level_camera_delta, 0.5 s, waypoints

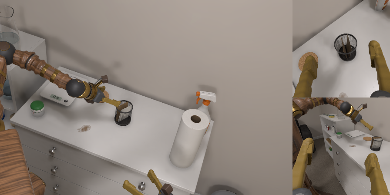R 116 941 586, -65 7 76, 74 30 61, 100. L -13 1017 1039, 64 60 49, 64 -6 -77, 100. Camera 1212, 10 69 72, 99 -15 0

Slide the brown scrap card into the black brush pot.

R500500500500500500500 L465481473500500501500
